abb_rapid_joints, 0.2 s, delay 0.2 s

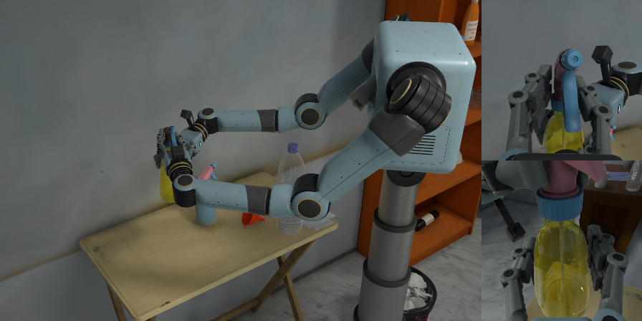R joints 41 -5 46 -106 66 -88, 662 24 366, 34 92 -20, 94 -35 0, 60. L joints 34 -3 58 100 -62 -97, 656 12 456, 44 -87 21, -89 -46 -4, 25. Torso joints 608. Camera 206 1383 1187, 15 -86 -50, -99 -17 -1
T_ROB_R: MoveAbsJ [41.4,-5.4,45.9,-105.6,65.9,-87.7], vmax, fine, tool0;
T_ROB_R: g_MoveTo 59.5;
T_ROB_L: MoveAbsJ [33.9,-3.1,58.1,100.3,-61.6,-97.0], vmax, fine, tool0;
T_ROB_L: g_MoveTo 25.3;
Set_torso [608.4];

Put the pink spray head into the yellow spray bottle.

T_ROB_R: g_MoveTo 51.2;
T_ROB_L: MoveAbsJ [34.1,-3.1,56.4,101.1,-61.9,-98.7], vmax, fine, tool0;
T_ROB_L: g_MoveTo 0.2;
